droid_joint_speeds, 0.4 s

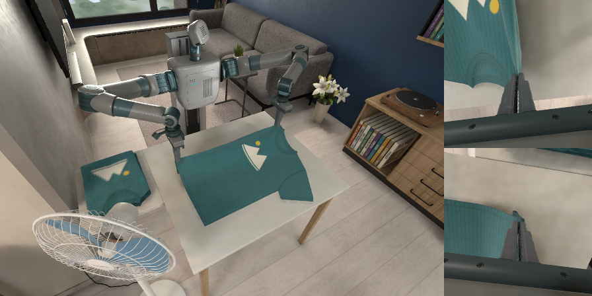R joints 122 56 -119 122 -78 79 -30, 505 -309 111, 3 0 -100, -100 -1 -3, 5. L joints 120 59 -116 122 101 -82 -31, 503 327 112, 3 1 -100, -100 0 -3, 4. Torso joints 525. Base. Camera 1298 -513 968, -62 36 -70, 47 88 3

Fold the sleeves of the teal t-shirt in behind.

[-0.07, 0.11, -0.06, 0.28, -0.22, -0.08, 0.21, 0.97, -0.04, 0.10, -0.11, 0.26, -0.18, 0.11, 0.17, 0.98, 0.000, 0.000, 0.000, 0.000]
